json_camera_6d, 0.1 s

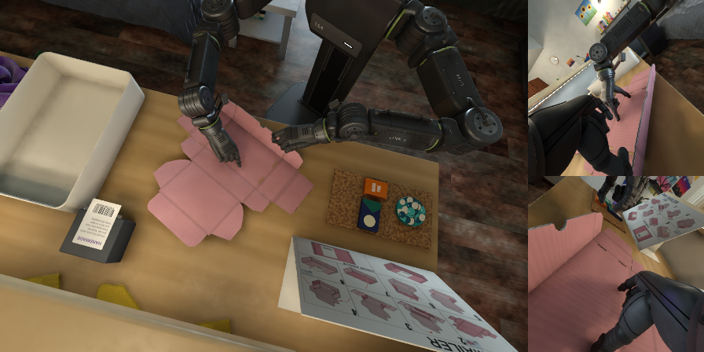R -109 -69 751, -7 31 95, 66 73 -19, 60, tips 12 -10 103, 13 88 104, 5 36 62, -8 34 55, -18 33 50. L 62 -93 694, -32 30 90, 95 7 32, 31, tips 12 -9 91, 13 -70 91, 5 -36 63, -8 -34 55, -18 -33 50. Base. Camera 711, 6 -30 -95
{"right": {"position": [-0.109, -0.069, 0.751], "rotation": [0.749, -0.611, 0.255, 0.659, 0.729, -0.187], "gripper": 0.060, "thumb": [0.012, -0.010, 0.103], "index": [0.013, 0.088, 0.104], "middle": [0.005, 0.036, 0.062], "ring": [-0.008, 0.034, 0.055], "little": [-0.018, 0.033, 0.050]}, "left": {"position": [0.062, -0.093, 0.694], "rotation": [-0.033, -0.951, 0.308, 0.946, 0.070, 0.317], "gripper": 0.031, "thumb": [0.012, -0.009, 0.091], "index": [0.013, -0.070, 0.091], "middle": [0.005, -0.036, 0.063], "ring": [-0.008, -0.034, 0.055], "little": [-0.018, -0.033, 0.050]}, "base": [0.000, 0.000, 0.000]}

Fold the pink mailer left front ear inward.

{"right": {"position": [-0.110, -0.066, 0.764], "rotation": [0.750, -0.613, 0.249, 0.659, 0.729, -0.188], "gripper": 0.045, "thumb": [0.016, -0.005, 0.104], "index": [0.015, 0.081, 0.107], "middle": [0.005, 0.036, 0.063], "ring": [-0.008, 0.034, 0.055], "little": [-0.018, 0.033, 0.050]}, "left": {"position": [0.086, -0.083, 0.694], "rotation": [-0.034, -0.952, 0.304, 0.953, 0.061, 0.298], "gripper": 0.031, "thumb": [0.012, -0.009, 0.091], "index": [0.012, -0.070, 0.091], "middle": [0.006, -0.036, 0.062], "ring": [-0.008, -0.034, 0.056], "little": [-0.018, -0.033, 0.050]}, "base": [0.000, 0.000, 0.000]}
